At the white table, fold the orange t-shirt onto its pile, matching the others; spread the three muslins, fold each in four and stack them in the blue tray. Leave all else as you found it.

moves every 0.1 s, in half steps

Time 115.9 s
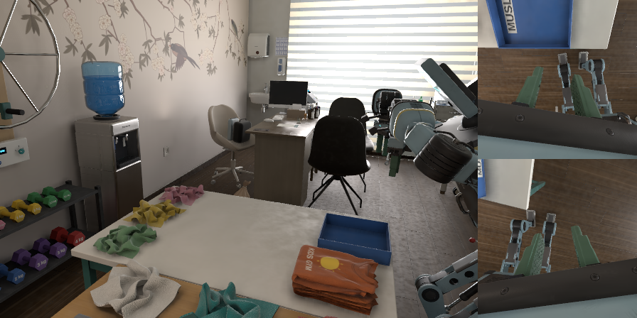C517 R647596589500600500488500599040e676560657 L631596522500600500555500584041e624559448

B500496506
B500493510
B500490514
B501488519
B501486523
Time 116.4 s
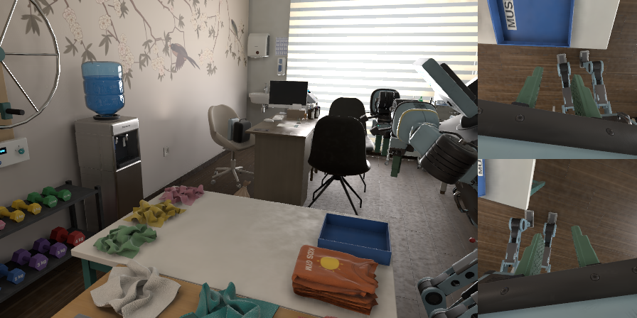C517 R645596590500600501483499599040e671560659 L633596522500600500551500586041e629559447

B500483526
B500480529
B501478533
B501476537
B501474540
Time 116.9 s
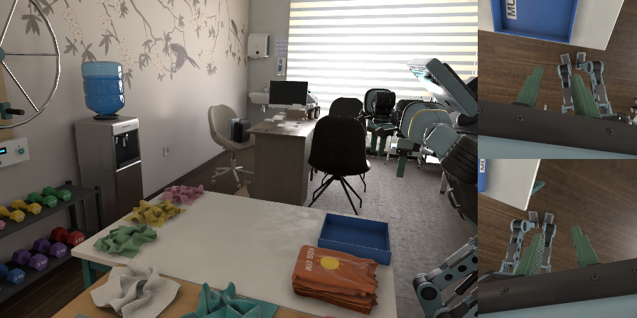C517 R641596590500600501472499596040e658560661 L637596521500600500541500591041e641559447

B501472543
B502470545
B502469548
B502467550
B502465553
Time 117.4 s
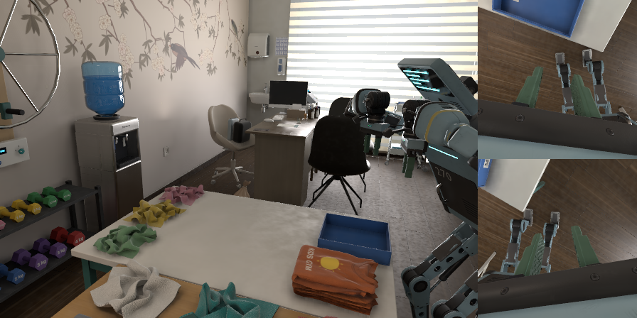C517 R635596589500600501455499589040e639560663 L642596521500600500524500597041e660559449

B502464554
B502464556
B502463558
B502462559
B502461559
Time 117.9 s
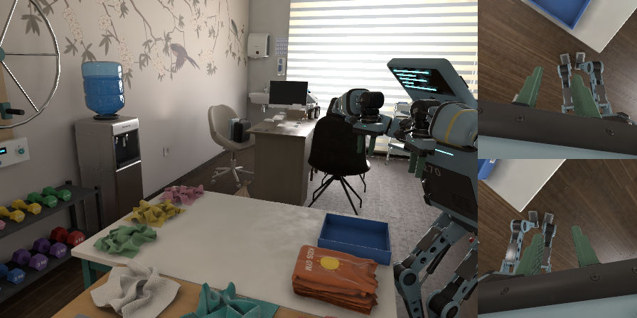C517 R628596587500600500437499578040e616560660 L650596522500600500502500600041e683559455

B503460560
B503460561
B503461560
B502461560
B502461559
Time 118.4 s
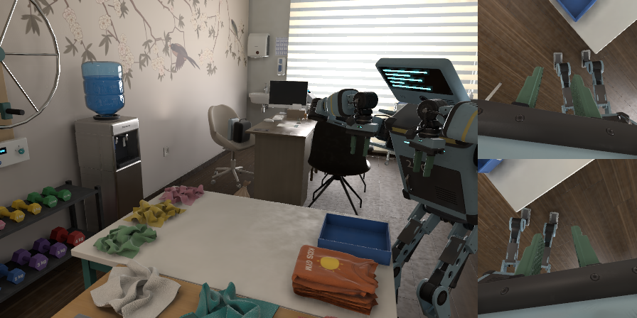C517 R620596583500600500421499561040e592560652 L657596525500600500479500598041e704559468

B502462558
B502462558
B502463557
B502464555
B502466552
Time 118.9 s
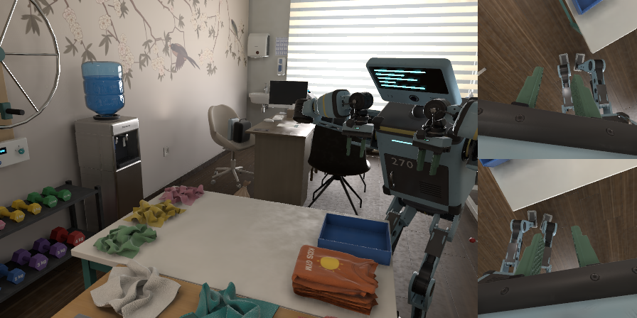C517 R614596579500600500409499543040e572560639 L663596530500600500459500591041e722559484

B502467550
B502469548
B502470546
B501472543
B501474539
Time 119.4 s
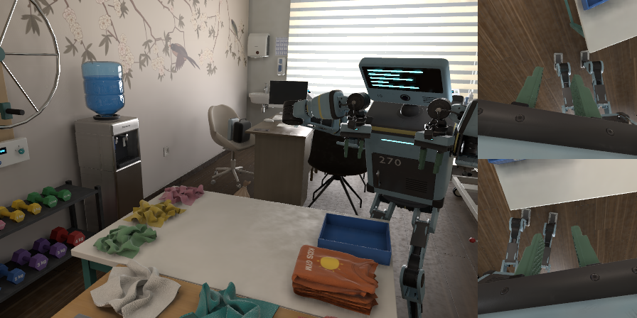C517 R610596573500600500403500525040e558560625 L667596534500600500443500582041e733559499

B501476536
B501478533
B500481530
B500483526
B500486522
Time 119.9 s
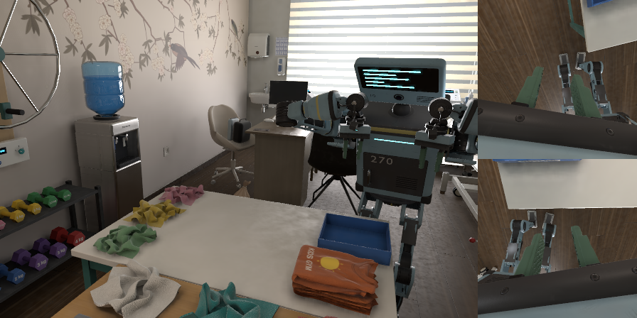C517 R608596570499600500401499514040e550560615 L669596537500600500433500574041e739559511

B501488518
B501491514
B500493510
B500496506
hold
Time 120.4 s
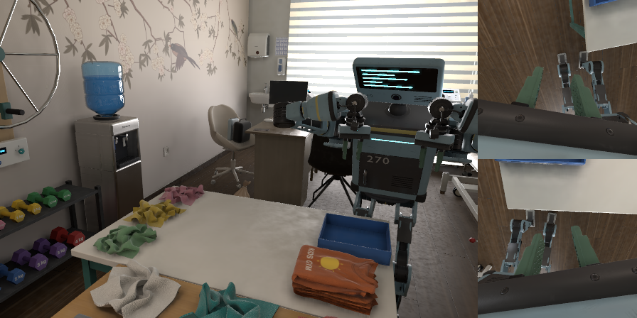C517 R608596568500600500400500509040e547560610 L670596539500600500430500571041e741559516

B500499501
B500497500
B501495501
B501493501
B501490501
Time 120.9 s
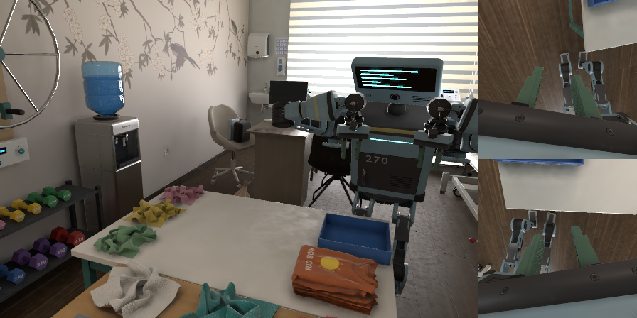C517 R606596568499600500400499508040e546560610 L668596539500600500429500571041e740559517

B502488501
B502487501
B502486501
B503484502
B503482502
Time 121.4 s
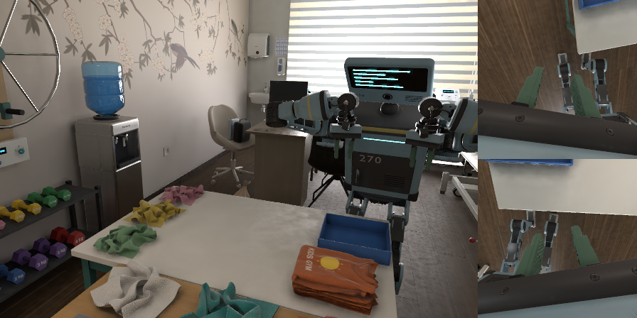C517 R599596570499600500400499508040e538560612 L662596541500600500429500571041e733559519

B503479502
B504478502
B504476503
B504475503
B504474503
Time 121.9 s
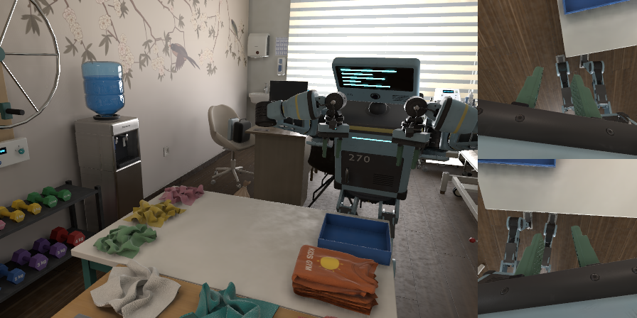C517 R588596573499600500400499507040e527560614 L651596545500600500428500570041e722559523

B505472503
B505470503
B505469503
B505468503
B505467503
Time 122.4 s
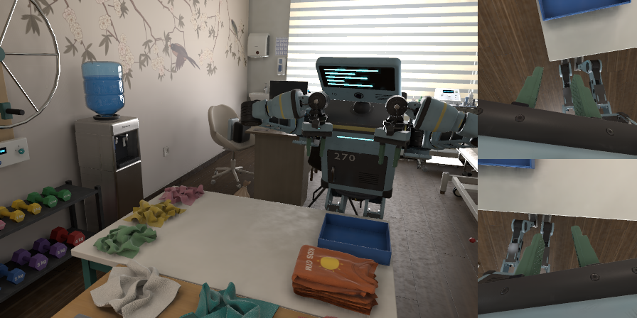C517 R572596577499600500400499506040e511560617 L636596549500600500428500569041e707559529

B505465503
B506464504
B506464504
B506463504
B506462504
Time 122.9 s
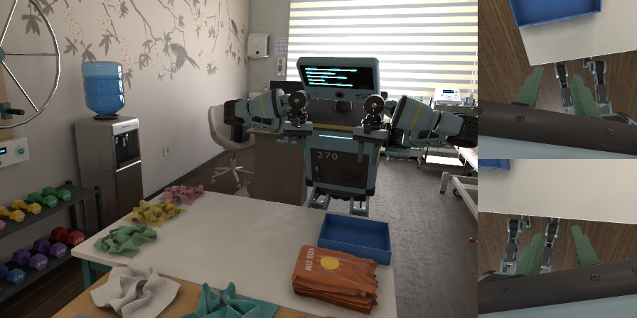C517 R554596581499600500400499504040e492560620 L618596554500600500427500568041e690559535

B506461504
B507461504
B507461504
B506461504
B506460504
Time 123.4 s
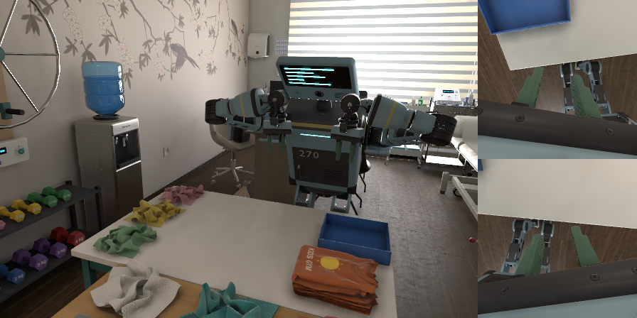C517 R534596585499600500400499503040e472560624 L598596559500600500426500567041e671559541

B507459504
B507459504
B506460504
B506460504
B507460504
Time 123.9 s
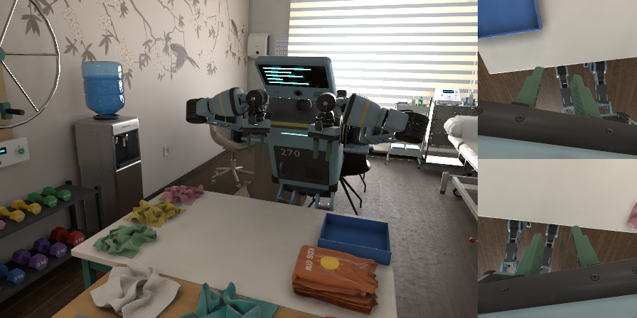C517 R513596589499600500400499501040e450560627 L578596565500600500425500566041e650559547

B507461504
B506461504
B506461504
B506462504
B506463504
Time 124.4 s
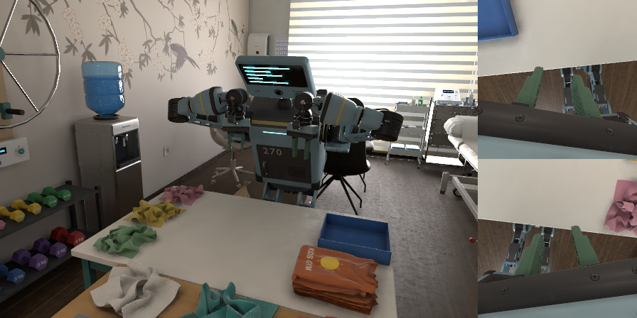C517 R493596593499600500400499500040e430560629 L558595569500600500424500565041e631559553

B506464504
B506465503
B506465503
B505466503
B505468504
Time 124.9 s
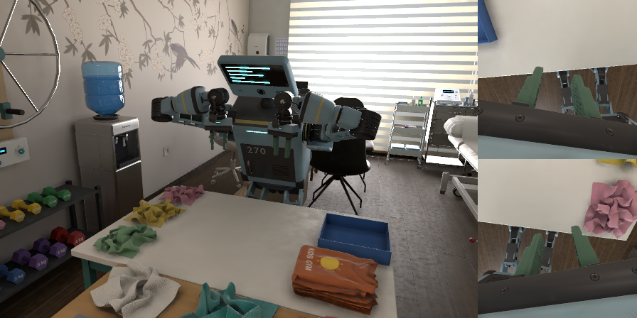C517 R475596596500600500400500498040e411560632 L540596573500600500423500564041e613559558

B505469503
B505470503
B505472503
B504474503
B504475502
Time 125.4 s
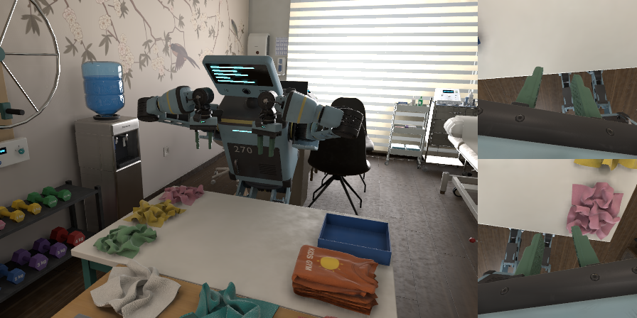C517 R460596598500600500400500497040e395560633 L525596576500600500422500563041e599559562

B504476502
B504478502
B503480502
B503481502
B503483502
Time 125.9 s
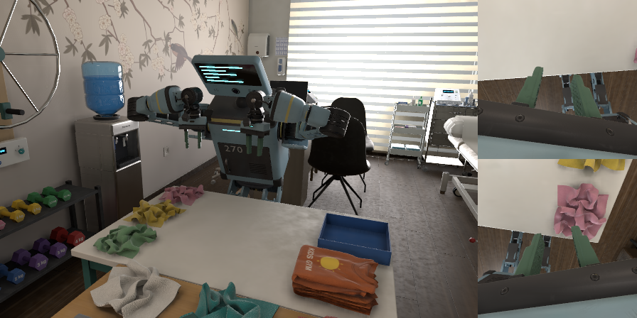C517 R449596600499600500400499497040e384560634 L514596578500600500422500562041e588559564

B502485502
B502487501
B502489501
B501491501
B501493501
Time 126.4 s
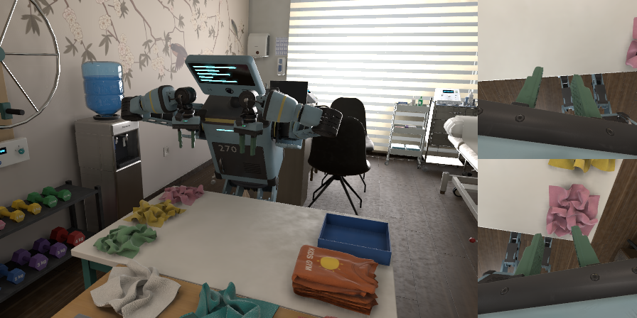C517 R442596601500600500400500496040e377560635 L508596580500600500421500562041e582559566

B501495501
B501497500
hold
hold
hold
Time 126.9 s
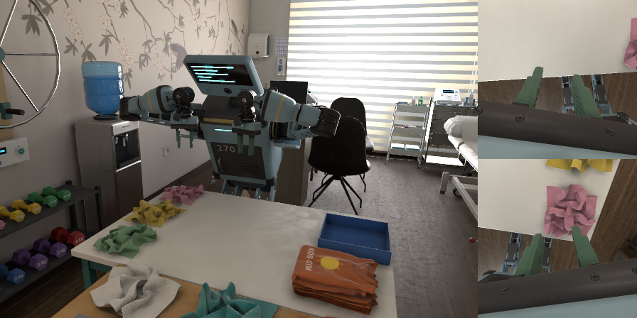C517 R441596601500600500400500496040e376560635 L507596580500600500421500562041e580559566

hold
hold
R500498500 L500498500
R500488500e502506493 L500488500e495506495
R500472500498500500500e503506489 L500472500498500500500e490506492
R500458500e506494490 L500458500e486494495
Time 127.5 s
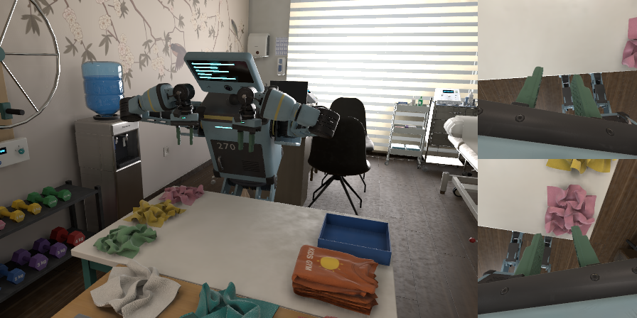C517 R441591601499600499400499496040e376560634 L507591580500600499421500562041e579560565

R500448502e510482491 L500448502e487482499
R500450502e509480494 L500450502e490478501
R500462500e506480500 L500462500e494478501
R500462500e506478500 L500462500e495476505
R500458500e509474502 L500458500e496472507
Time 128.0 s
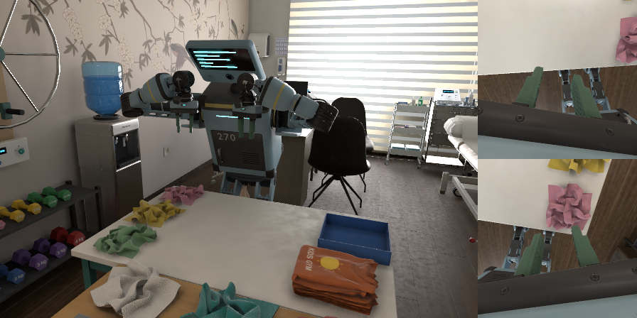C517 R441578601499600499400499496040e379554633 L507578580500600499421500562041e577554566

R500468500e507478504 L500468500e496480507
R500488498502500500500e505492505 L500486498502500500500e498494507
R500502498e504508501 L500502498e497506503
R500504498 Le500508500
L500502500
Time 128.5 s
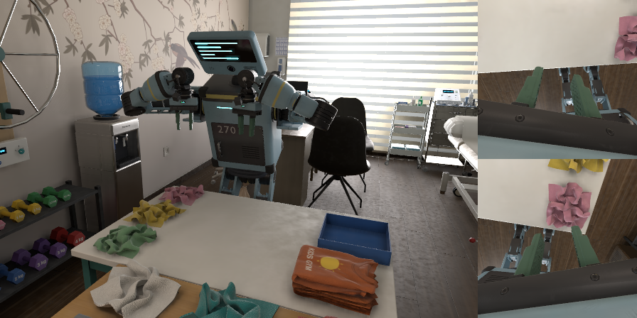C517 R441576601499600500400499496040e380553633 L507576580500600500421500562041e576552567

hold
hold
R488506503500494500496e487494514 L484506502500508500495e490490501
R476516504500486500500e476490529 L466514504500516500500e479482499
R468522506500482500500e472490536 L454520507500520500500e473480499
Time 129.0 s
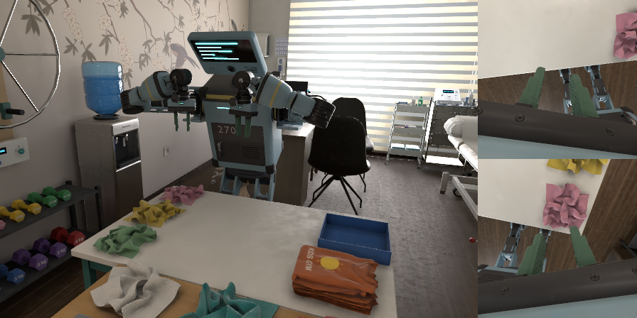C517 R438578601499600500401499489036e378552636 L502578580500600500426500568036e574550567

R467524506498478499500e470492538 L451524510499522502500e467482500
R467530506498476499500e470496543 L449530511499526502500e467478500
R465536507500474500500e471498542 L445534510500528502500e459484500
R462542505500472500500e472496546 L442540508500530502500
R460550506500472500500e474506544 L440548509500532500500
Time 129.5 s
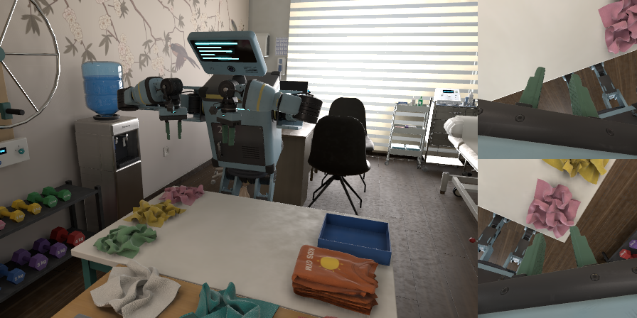C517 R428588603501600500406500465036e370551647 L487588583499600500446499584036e563547566

R462552505498470500500 L439554511498534500500
R465558507498468499500 L437560514499534502500
R467562506498466499500 L439562513499536502500
R468568504500466500500 L441566513500538502500
R472570503500466500500 L443570512500538502500
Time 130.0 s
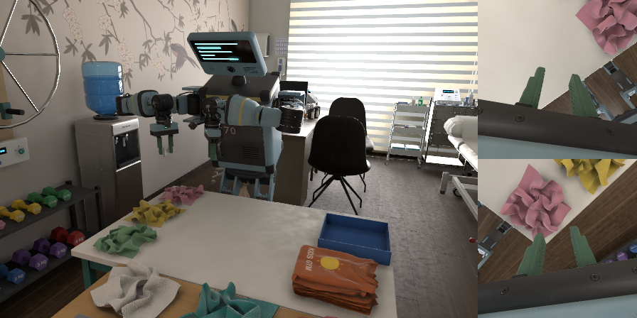C517 R419606605502600500422501438036e364559657 L470605586498600501478499598036e547557567

R474572504498466500500 L445574512499536502500
R478574503498466500500 L448574513499536502500e456534513
R484574502498468500500 L452574514499536502500e458536515
R487572499498470499500 L455572511499534502500e461548516
R492572500500472498500 L460574512500530502500
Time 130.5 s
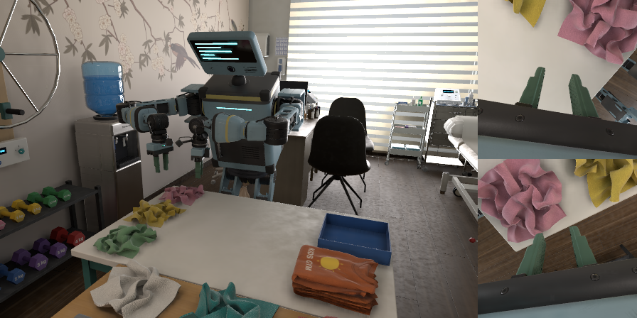C517 R414626606503600499444501417036e362568663 L457626590497600501512499599036e534569570

R494570500500474500500 L464570511500526502500
R496570499500478500500 L469570510500522500500
R496568499500482500500 L473570509500518500500
R496564501500484500500 L477566508500516500500
R500558500500486500500 L481558507502514500500
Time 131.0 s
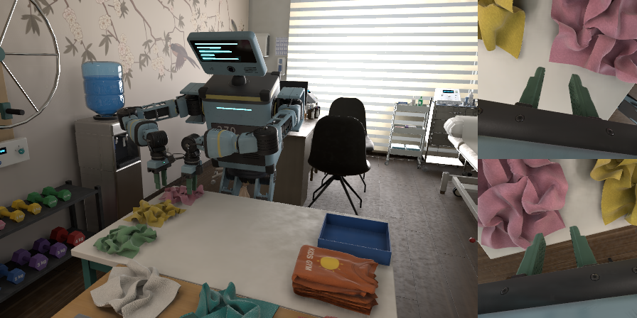C517 R413645606503600500461502408036e363576664 L449644592498600502531498595036e526579575

R500550500500488500500 L485550506502512500500
R500528500 L490530502500508502500
R500508500
R500500500500500500500
hold
hold
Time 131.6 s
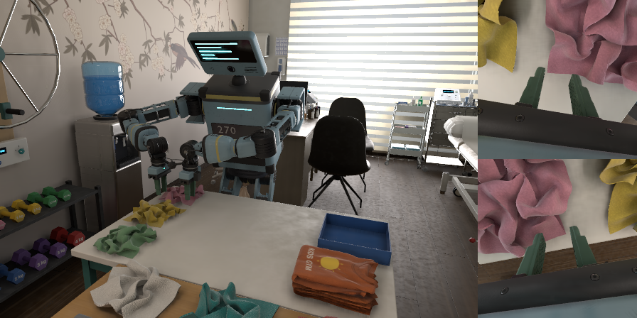C517 R413650606504600501465502406036e364579664 L448650593497600503535498594036e524583577

R500506500 L500506500
R500512502 L500514500
R501518504 L500520500500500498500
R499522504 L498520500
R499524504 L498522500e495504505
